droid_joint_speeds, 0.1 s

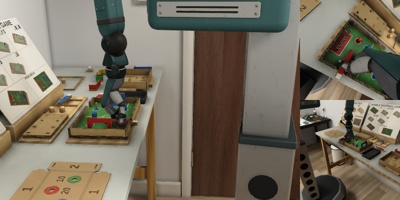R joints 27 70 118 -9 -28, 307 -129 36, -60 -1 -80, 80 2 -60, 0, tips 52 51 113, 21 45 120, 5 40 64. Torso joints 844. Base. Camera -63 850 463, 27 -90 -33, -96 -28 -2

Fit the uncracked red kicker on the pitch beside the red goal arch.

[0.01, 0.06, -0.06, 0.00, -0.01, 1.00, 0.000, 0.000, 0.000, 0.000, 0.000, 0.000, 0.000, 0.000, 0.000, 0.000, 0.000, 0.000, 0.00]
